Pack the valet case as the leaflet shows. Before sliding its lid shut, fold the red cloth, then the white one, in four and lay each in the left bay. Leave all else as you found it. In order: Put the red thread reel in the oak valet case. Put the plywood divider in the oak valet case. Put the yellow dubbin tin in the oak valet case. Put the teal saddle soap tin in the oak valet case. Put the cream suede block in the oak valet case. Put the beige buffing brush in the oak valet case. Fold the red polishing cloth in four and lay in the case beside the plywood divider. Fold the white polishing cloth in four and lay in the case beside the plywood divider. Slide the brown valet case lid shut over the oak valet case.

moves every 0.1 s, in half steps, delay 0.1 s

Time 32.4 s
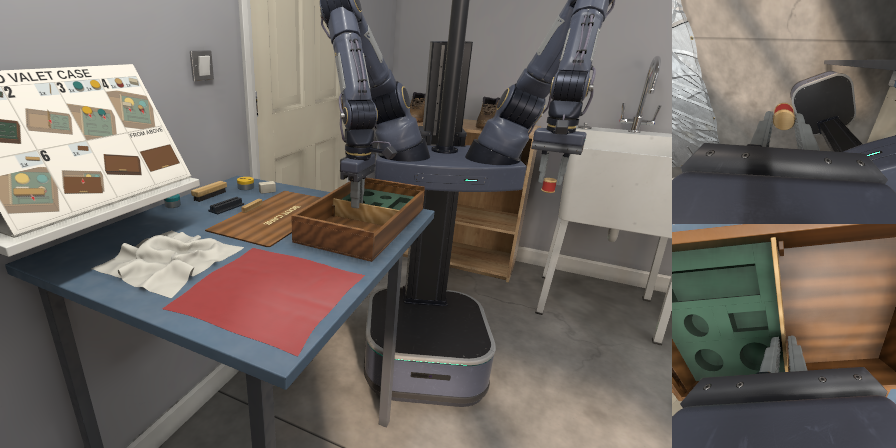C523 R516601520500600500454500411012e504481568 L638583516500600500415500553030e666470565

R472436524500508500500
R440458548500518500500
R412486572501526498500
R400498584501528498500
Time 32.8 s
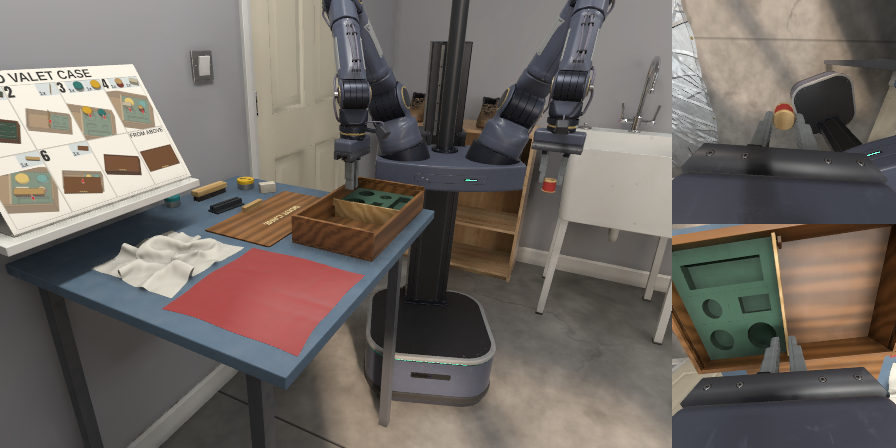C523 R510590525500600500448500414012e505475580 L638583516500600500415500553030e666470565

R399498586500528500500
R402498585501528503500
R400498584502530501500
R399498586500530500500
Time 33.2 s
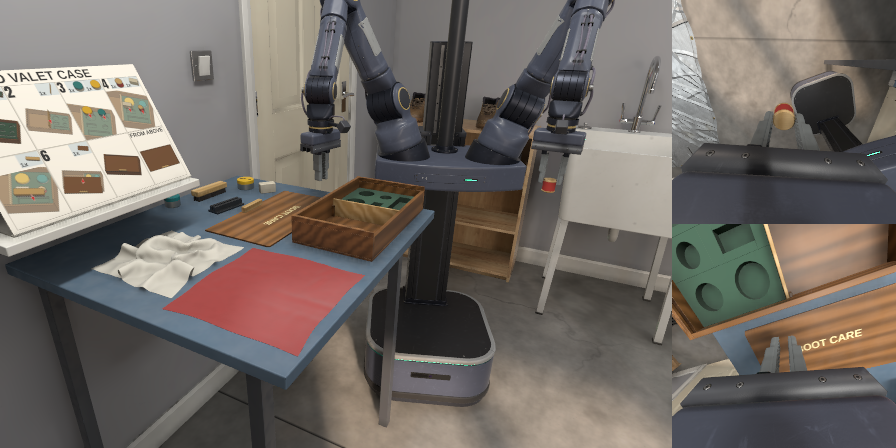C523 R487589544500600500430500428012e504472594 L638583516500600500415500553030e666470565

R400500584500528500500
R402498581501528503500
R401498582502528501540
R403498583500528500540
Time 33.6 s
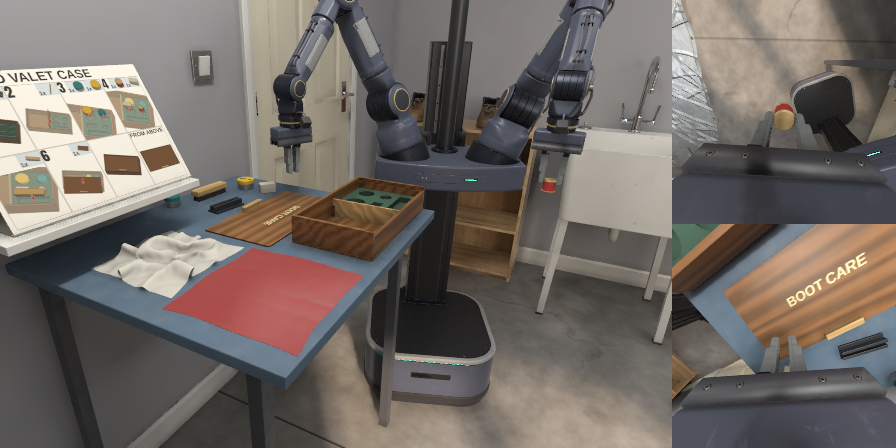C523 R468589559500600500418500442012e503472598 L638583516500600500415500553030e666470565

R399500586500528500540
R403500583501528503540
R402500585501530503540
R403498581500530500540
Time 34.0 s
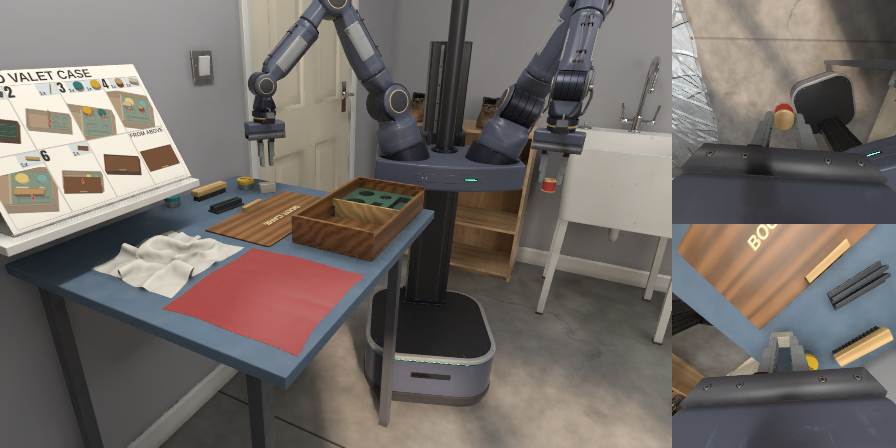C523 R447589576500600500408501460023e498475599 L638583516500600500415500553030e666470564

R411510576500526500540
R437538554500518500500
R465558534501510503500
R487556513
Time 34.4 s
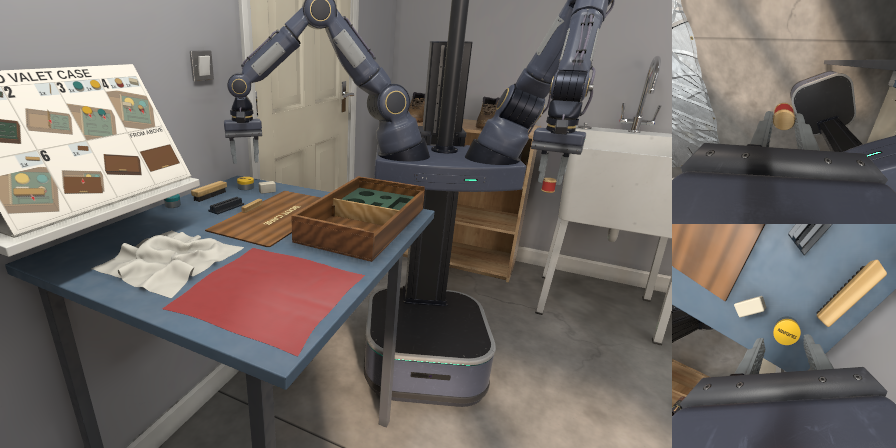C523 R430593590501600500403501477063e488483599 L638583516500600500415500553030e666470564

R498540504
R503522499
R504508502
hold
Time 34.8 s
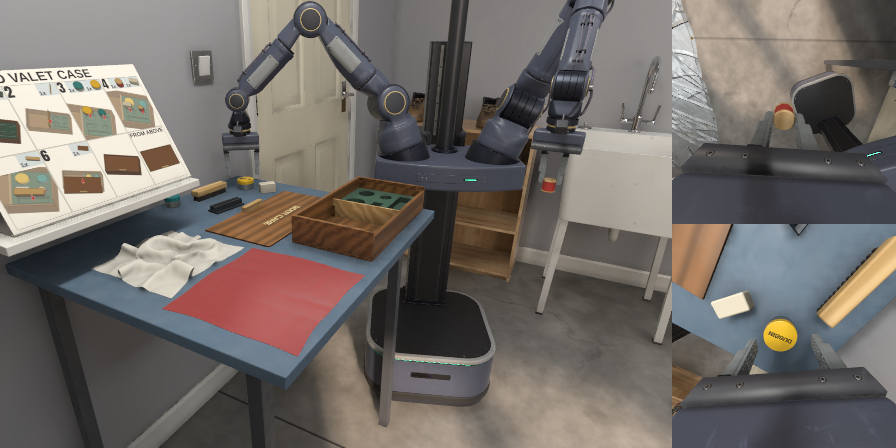C523 R428602592500600501402500479078e483488598 L638583516500600500415500553030e666470564

hold
R502498501
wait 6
R506510501
R509524500
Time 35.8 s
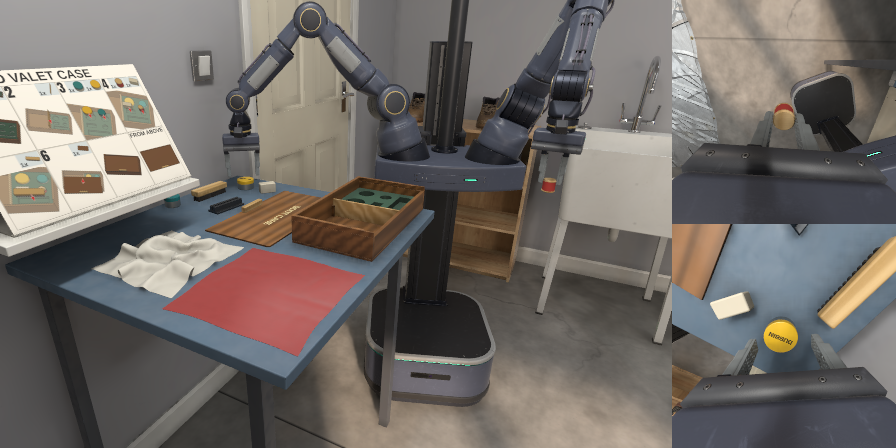C523 R428603592500600501402500478078e483488598 L638583516500600500415500553030e666470564

R509528500
R504524500498500499460
R502514501498500499460
R501508503500500500460
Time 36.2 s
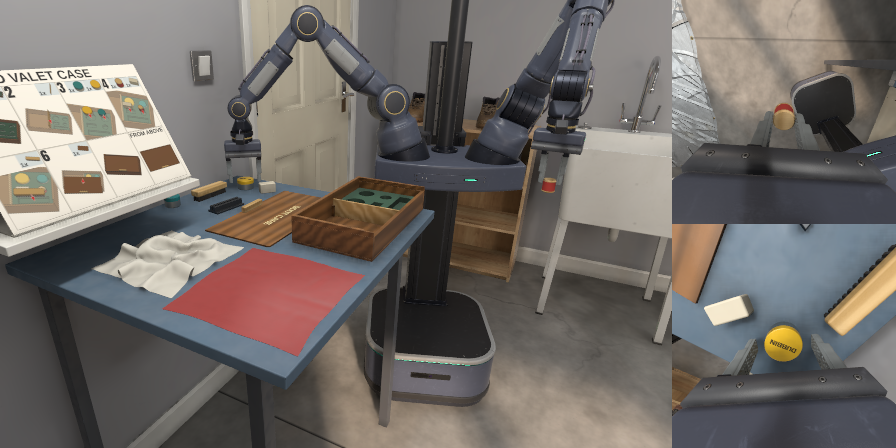C523 R429608591500600500402500479078e481490597 L638583516500600500415500553030e666470564

R502502501500500500460
R504500502500500500460
R502498501500500500490
R501498503500500500490
R501498503500500500490
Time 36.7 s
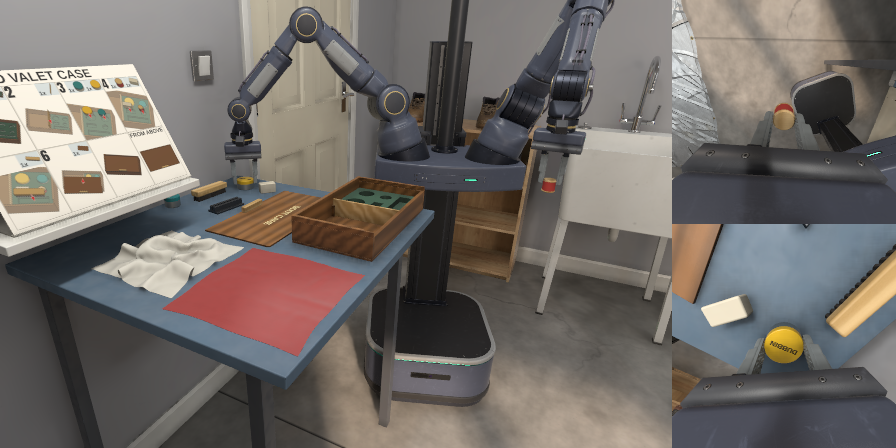C523 R429609591500600500402500479053e480491597 L638583516500600500415500553030e666470564

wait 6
R504498502
hold
R504498502
hold
hold
R504474502
R504450500
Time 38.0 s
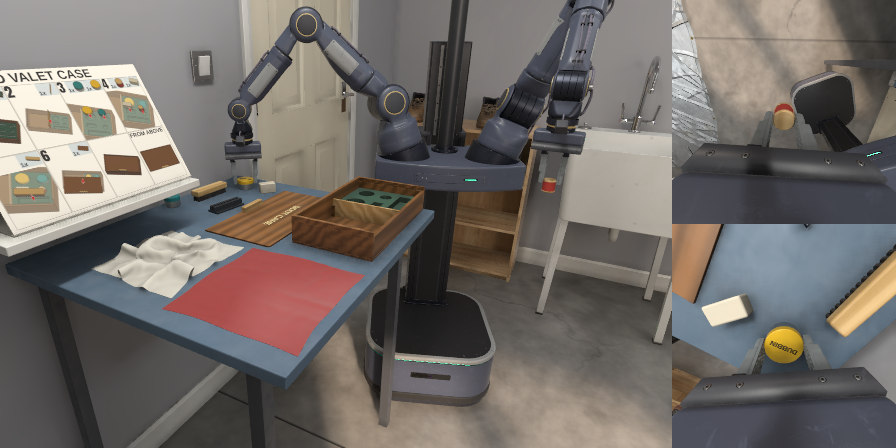C523 R429609592501600500402501479053e480491597 L638583516500600500415500553030e666470564

R511432496
R520426492
R535422484
R552426472
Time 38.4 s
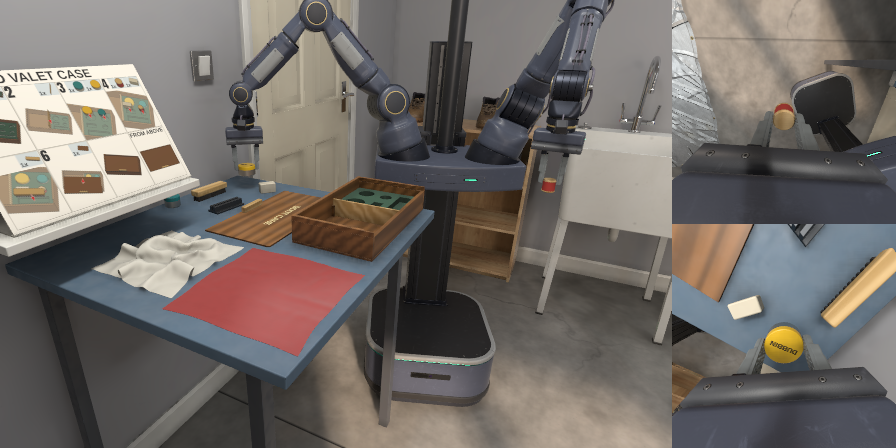C523 R432595590500600500402500479053e487484598 L638583516500600500415500553030e666470564

R576446455
R595470440
R603488433
R605496429
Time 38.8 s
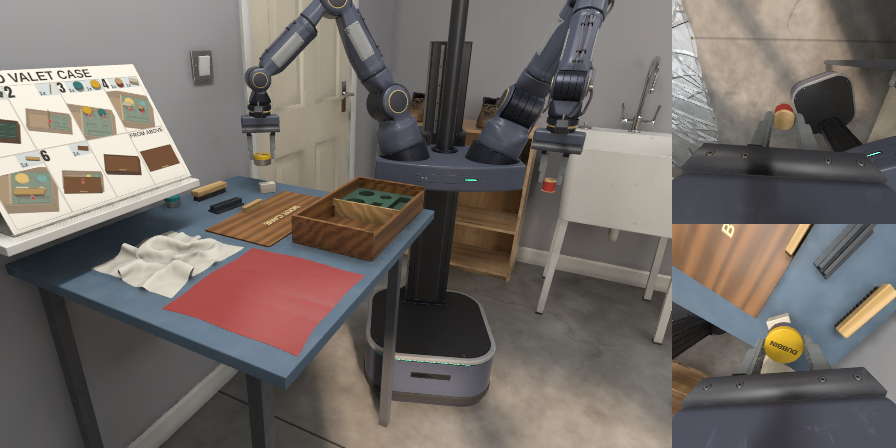C523 R448586580500600500402500479053e500474600 L638583516500600500415500553030e666470564

R607498428
R608498427
R605498429
R606498430
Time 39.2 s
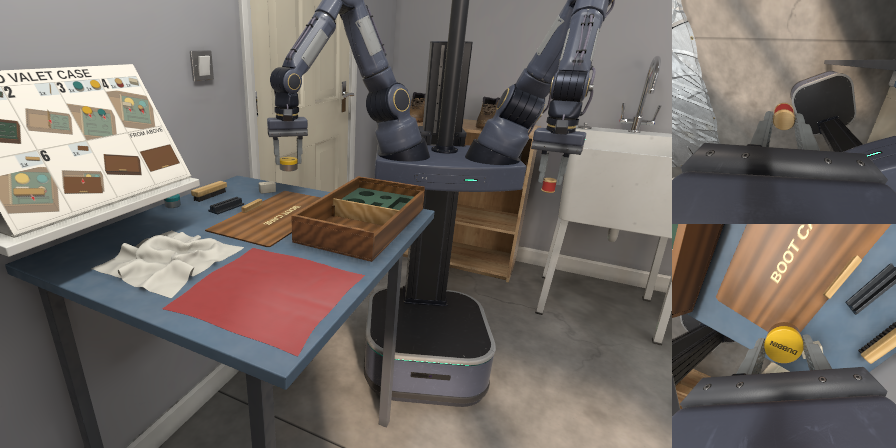C523 R470586565500600501402500478053e507470602 L638583516500600500415500553030e666470564

R609498429
R610498427
R608500427
R607498428
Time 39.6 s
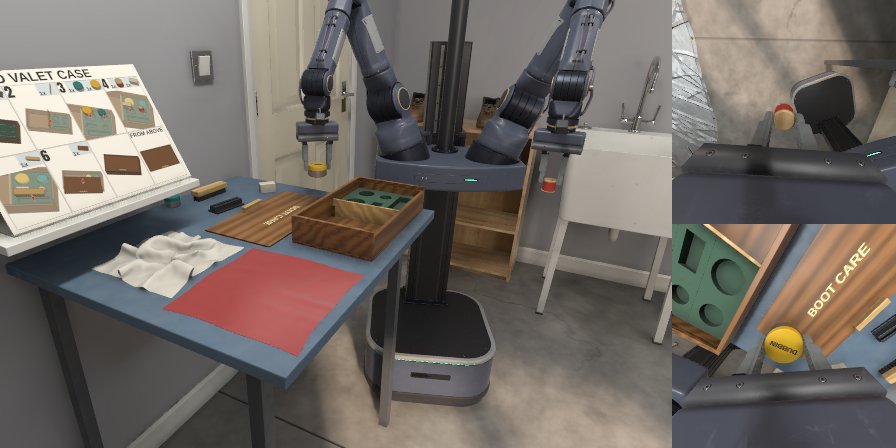C523 R492586550500600501402500478053e509469600 L638583516500600500415500553030e666470564

R606500432
R596504438
R568522453
R541542471
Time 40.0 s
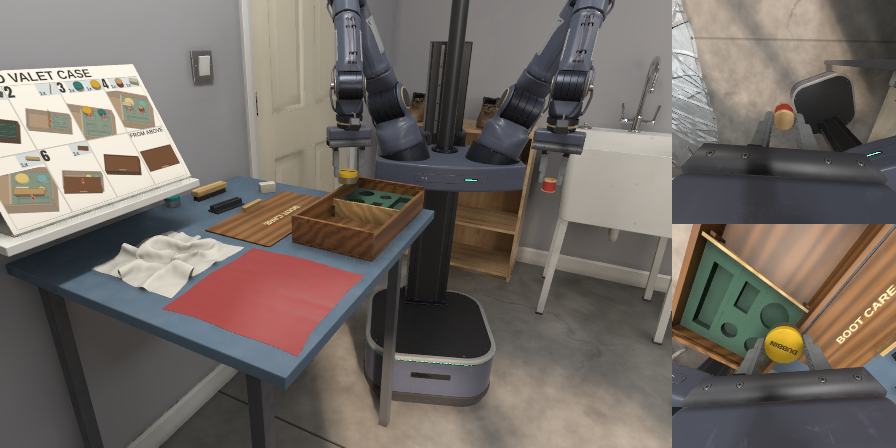C523 R512587536500600501402500478053e508471591 L638583516500600500415500553030e666470565

R519548489e485522450
R507542499
R499524502
R499512502
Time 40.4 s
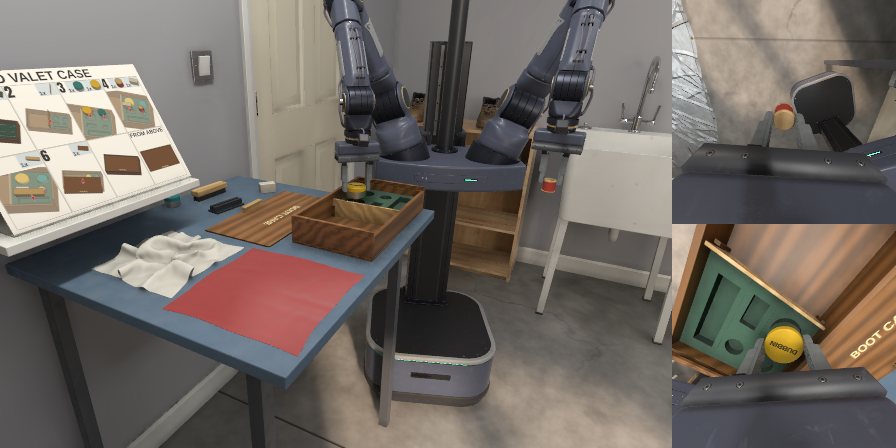C523 R516596533500600501402501479053e506475580 L638583516500600500415500553030e666470565

R499502502
R501500503499500502500
hold
hold
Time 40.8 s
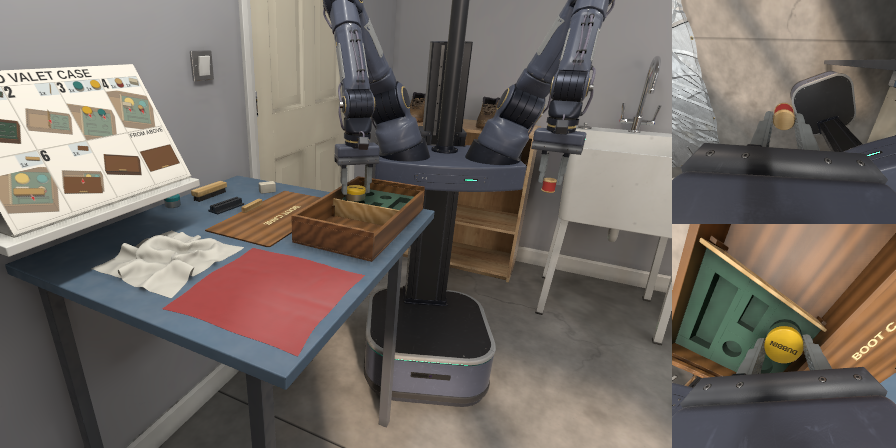C523 R516597534500600500402500479053e506475579 L638583516500600500415500553030e666470565

hold
hold
R499498502
R497498501
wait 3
